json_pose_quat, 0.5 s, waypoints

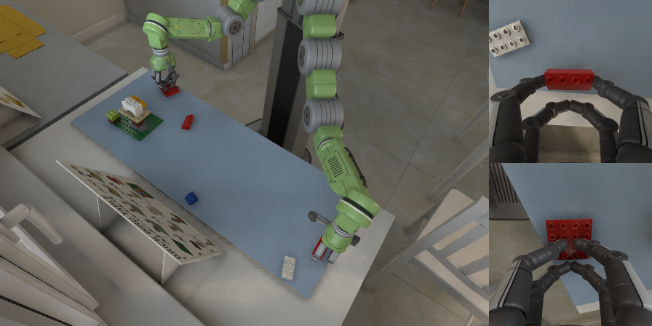R 431 -193 39, 0 0 -100, 100 4 0, 7, tips 18 -11 146, 18 12 147, -18 6 144, -18 -6 144. L 347 699 56, 0 1 -100, -92 -39 0, 56, tips 19 34 146, 18 -38 146, -18 -6 140, -18 5 140. Base. Camera 768 812 919, -36 -46 -81, -83 55 6
{"right": {"position": [0.431, -0.193, 0.039], "rotation": [0.001, -0.694, -0.720, -0.001], "gripper": 0.007, "thumb": [0.018, -0.011, 0.146], "index": [0.018, 0.012, 0.147], "middle": [-0.018, 0.006, 0.144], "ring": [-0.018, -0.006, 0.144]}, "left": {"position": [0.347, 0.699, 0.056], "rotation": [0.002, -0.835, 0.551, 0.002], "gripper": 0.056, "thumb": [0.019, 0.034, 0.146], "index": [0.018, -0.038, 0.146], "middle": [-0.018, -0.006, 0.140], "ring": [-0.018, 0.005, 0.140]}, "base": [0.000, 0.000, 0.000]}

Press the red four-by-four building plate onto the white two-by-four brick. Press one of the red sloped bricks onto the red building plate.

{"right": {"position": [0.478, -0.165, 0.107], "rotation": [-0.001, -0.663, -0.749, -0.001], "gripper": 0.000, "thumb": [0.018, -0.005, 0.144], "index": [0.018, 0.002, 0.143], "middle": [-0.018, 0.004, 0.143], "ring": [-0.018, -0.004, 0.143]}, "left": {"rotation": [0.001, -0.835, 0.551, 0.002], "gripper": 0.042, "thumb": [0.019, -0.003, 0.132], "index": [0.018, 0.014, 0.124], "middle": [-0.018, 0.013, 0.129], "ring": [-0.018, -0.013, 0.128]}}
